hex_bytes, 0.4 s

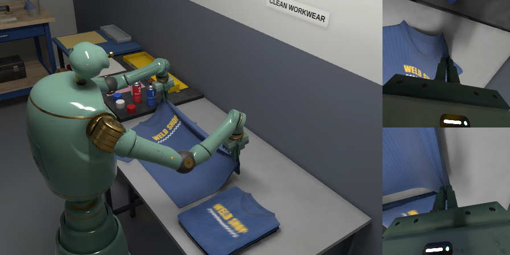R 226 1057 1376, 9 99 5, 83 -11 54, 6. L -117 1054 1897, 10 99 7, 83 -12 55, 6. Base. Camera 1194, 1 55 84, 100 -3 0

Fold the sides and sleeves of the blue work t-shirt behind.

7F887A5B26B67FF803F028138855AF6BF8047F6EFC800800800
